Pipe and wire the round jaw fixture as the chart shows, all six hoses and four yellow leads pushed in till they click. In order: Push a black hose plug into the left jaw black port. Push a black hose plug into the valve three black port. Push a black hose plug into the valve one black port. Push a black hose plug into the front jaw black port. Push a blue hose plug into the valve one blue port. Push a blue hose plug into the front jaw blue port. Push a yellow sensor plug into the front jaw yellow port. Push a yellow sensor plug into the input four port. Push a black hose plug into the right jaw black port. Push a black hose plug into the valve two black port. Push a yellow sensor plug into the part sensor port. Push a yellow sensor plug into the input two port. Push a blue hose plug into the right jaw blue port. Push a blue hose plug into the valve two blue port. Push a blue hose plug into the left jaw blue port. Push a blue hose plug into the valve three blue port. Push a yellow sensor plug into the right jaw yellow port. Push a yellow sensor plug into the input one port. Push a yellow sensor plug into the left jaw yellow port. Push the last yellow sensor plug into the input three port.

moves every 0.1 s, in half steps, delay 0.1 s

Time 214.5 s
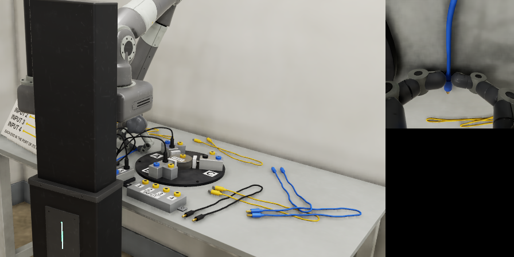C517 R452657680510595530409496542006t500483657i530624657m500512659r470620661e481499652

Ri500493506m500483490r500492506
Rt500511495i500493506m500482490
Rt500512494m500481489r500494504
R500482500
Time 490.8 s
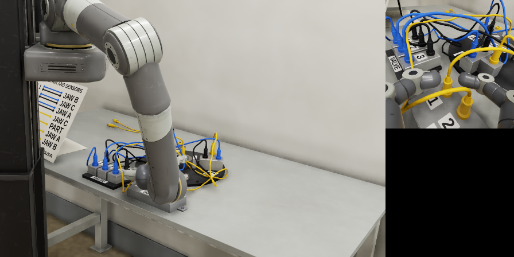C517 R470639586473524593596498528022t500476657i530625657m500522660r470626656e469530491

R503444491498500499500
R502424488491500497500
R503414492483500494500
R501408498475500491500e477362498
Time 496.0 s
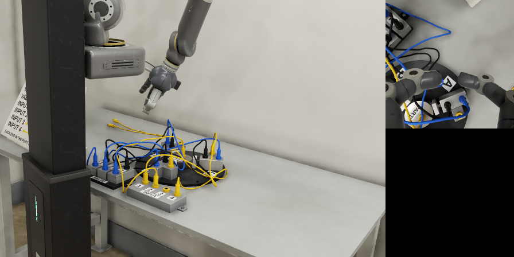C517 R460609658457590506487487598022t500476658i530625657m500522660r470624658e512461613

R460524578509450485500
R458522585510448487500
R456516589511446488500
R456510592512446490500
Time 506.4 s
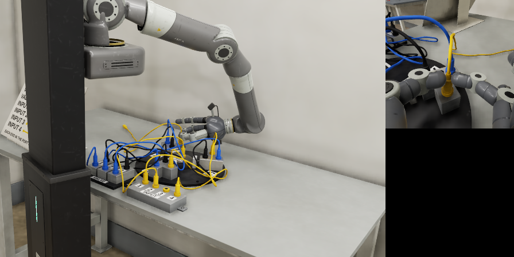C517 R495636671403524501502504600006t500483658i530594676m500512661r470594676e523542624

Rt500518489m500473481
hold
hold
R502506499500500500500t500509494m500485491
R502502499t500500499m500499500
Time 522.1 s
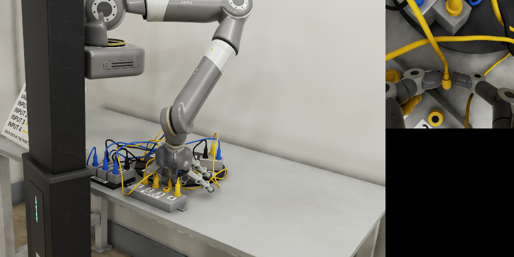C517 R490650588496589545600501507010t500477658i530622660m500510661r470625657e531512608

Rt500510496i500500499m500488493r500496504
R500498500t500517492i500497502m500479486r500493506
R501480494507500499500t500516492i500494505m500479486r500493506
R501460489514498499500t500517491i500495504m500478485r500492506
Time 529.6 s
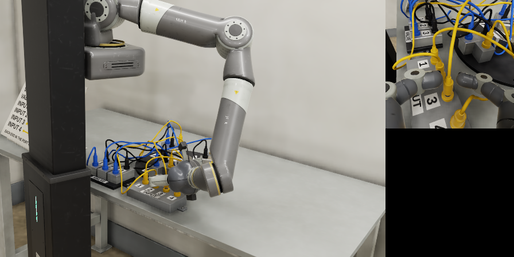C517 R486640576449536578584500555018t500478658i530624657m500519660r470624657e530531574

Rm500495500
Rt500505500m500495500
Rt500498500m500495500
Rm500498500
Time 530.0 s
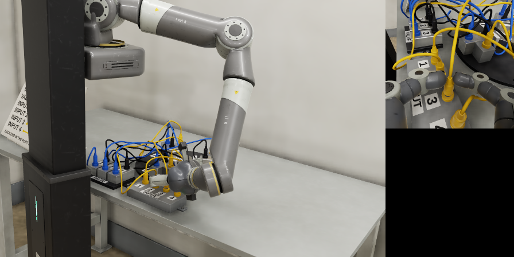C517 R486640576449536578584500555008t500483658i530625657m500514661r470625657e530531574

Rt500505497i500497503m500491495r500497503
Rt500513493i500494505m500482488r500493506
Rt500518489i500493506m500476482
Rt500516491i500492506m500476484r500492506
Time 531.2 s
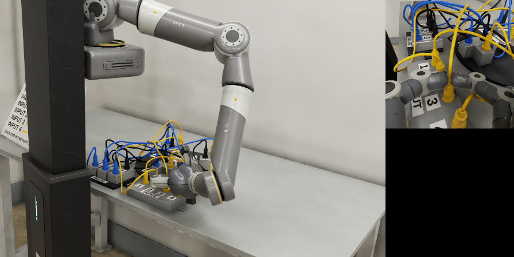C517 R486640575447526580584502555001t500486656i530601674m500510658r470601674e528536568

R500516503
R500514503r500498501
R503514500
R504514502
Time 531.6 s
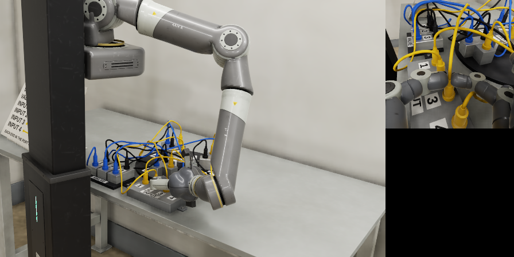C517 R486641575446526580583502555001t500486656i530597676m500511658r470598675e528537568

R503514503
R499514506
R497514503
R496514501
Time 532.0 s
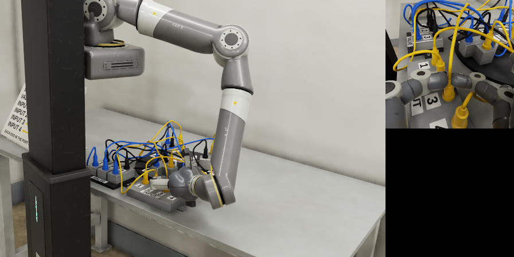C517 R486641575447527580584502555001t500486656i530597676m500511658r470598676e528536568

R497514497
R499514496
R500514497
R501514502
hold
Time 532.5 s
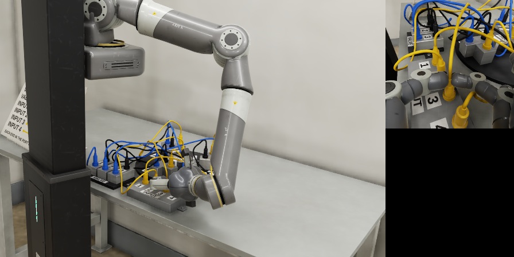C517 R486641575446527580583502555001t500486656i530597676m500511658r470598676e528537568

hold
R500508500
R500504500t500509495i500507496m500483490r500506496
R500504500t500498500i500519488m500498498r500519488
R500504500t500491501i500520487m500509501r500520487
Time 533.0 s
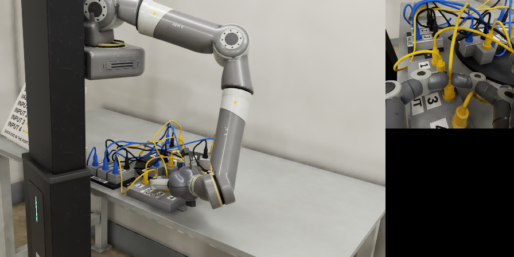C517 R486641575447527580584502555002t500486656i530600674m500511658r470600674e528536568

Rt500490502i500518488m500511502r500518487
Rt500490502i500513490m500512502r500512490
Rt500494501m500507501
Rt500498500m500502500
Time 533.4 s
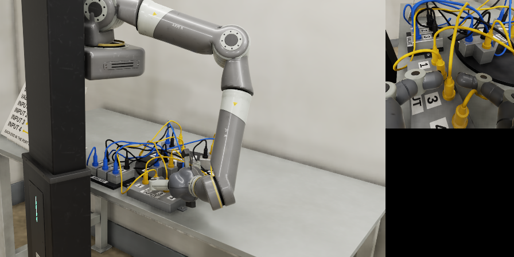C517 R486641575447526581584502555022t500476658i530622659m500522660r470622659e528537568

R507494489t500494500m500505500
R520486471t500492501m500507500e496494483
R529460466t500493500m500507500e501472486
R531424478m500505500
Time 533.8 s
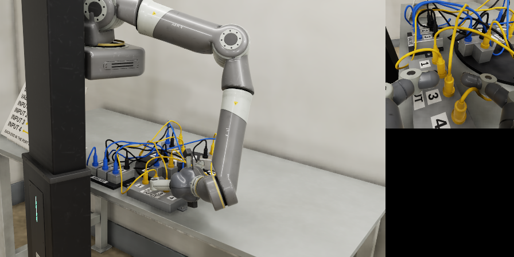C517 R489639571447526581584502555035t500470658i530624657m500529661r470624657e527534566

R530398502
R533388528m500501500
R531388539500502497500m500499499
R524386532500502490500m500499500
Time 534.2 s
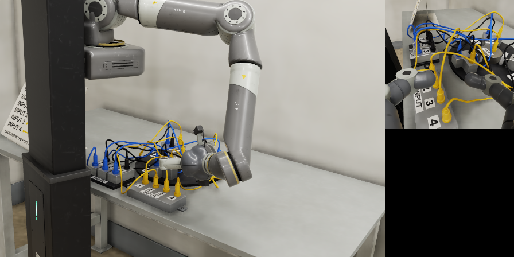C517 R496616573447528580584502554041t500468657i530624657m500532660r470624657e530511572

R505390503500502490500m500499500
R480402465
R465428451502500506500e489464483
R467464460504498512500
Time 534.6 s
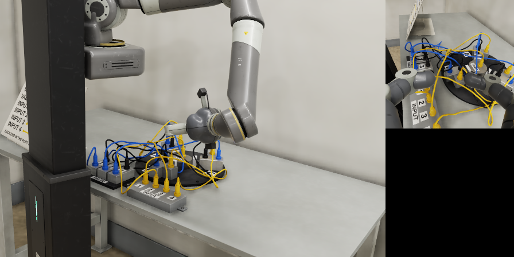C517 R495594571450532581585498553040t500467658i530624657m500531660r470624657e528493574

R481490479506496513500
R491500492
hold
hold
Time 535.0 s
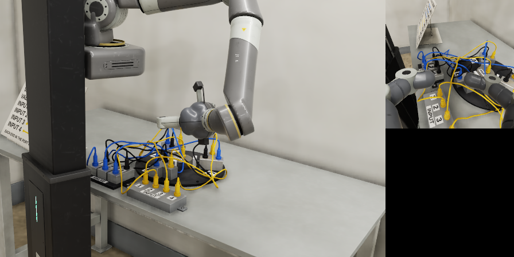C517 R491591567447526581584502555040t500467658i530624657m500531660r470624657e528495571

hold
hold
hold
hold
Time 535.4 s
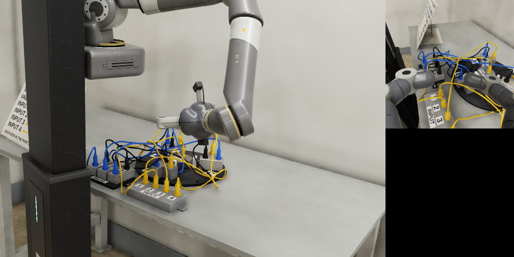C517 R491591567447526581584502555040t500467658i530624657m500531660r470624657e528495571

hold
hold
hold
hold
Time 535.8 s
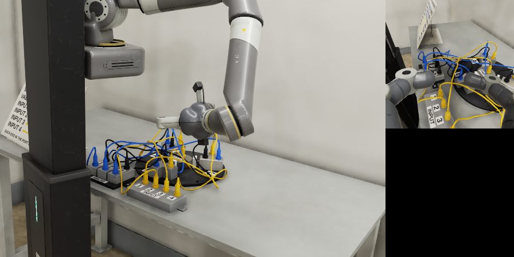C517 R491591567447526580584502555040t500467658i530624657m500531660r470624657e528495571

done
